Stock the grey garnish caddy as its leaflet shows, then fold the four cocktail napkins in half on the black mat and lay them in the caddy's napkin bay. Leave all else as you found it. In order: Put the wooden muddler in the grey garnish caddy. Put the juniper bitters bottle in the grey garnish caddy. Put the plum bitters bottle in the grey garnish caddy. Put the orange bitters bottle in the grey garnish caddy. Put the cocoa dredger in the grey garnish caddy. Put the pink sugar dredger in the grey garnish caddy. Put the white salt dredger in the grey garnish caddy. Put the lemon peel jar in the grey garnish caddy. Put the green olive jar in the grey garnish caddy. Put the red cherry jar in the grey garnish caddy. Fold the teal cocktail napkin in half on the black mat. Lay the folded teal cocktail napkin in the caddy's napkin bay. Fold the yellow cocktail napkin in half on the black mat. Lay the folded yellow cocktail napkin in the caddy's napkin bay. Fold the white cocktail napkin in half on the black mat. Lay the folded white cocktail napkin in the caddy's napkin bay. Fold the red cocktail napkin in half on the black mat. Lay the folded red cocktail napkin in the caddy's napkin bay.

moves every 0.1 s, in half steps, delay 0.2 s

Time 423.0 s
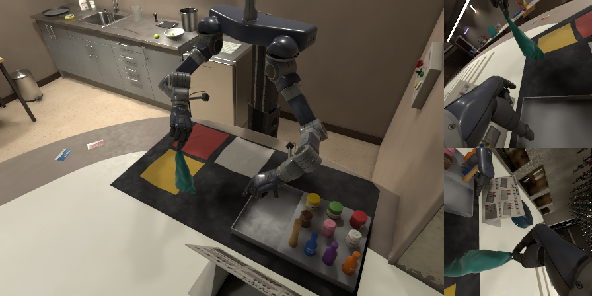C543 R459670436472591470542483411000t510541624i517548625m507545563r490543556l478542551e434665537 L531705407489599500599511502072t515512623i515394624m506456574r490460566l478461559e589685470

R494498501505466507500
R494498501507466507500
R494500501507466507500
R493500503505466507500
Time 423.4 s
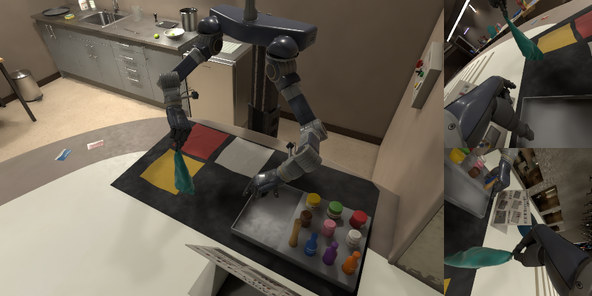C543 R457670436475591467564490424000t509542624i517548625m507545563r490543556l478542551e433662537 L531705407489599500599511502072t515512623i515394624m506456574r490460566l478461559e589685470

R493500503505468507500
R493498503505472507500t508524491
R495498503503476507500i504480490
R497500504503480505500
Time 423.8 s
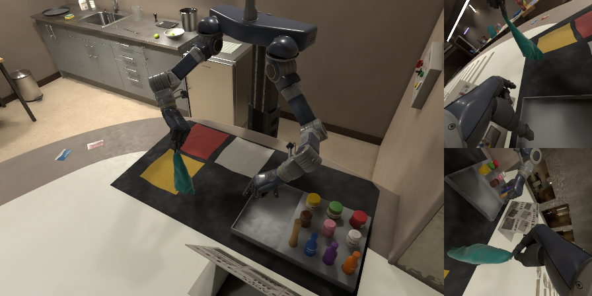C543 R456671435478591465581497442000t508543624i517548624m507545563r490543556l478542551e433658534 L531705407489599499599511502072t515512623i515394624m506456574r490460566l478461559e589685470

R497500504504486503500i504480490
R498498502502492502500
R499498504500496502500
hold
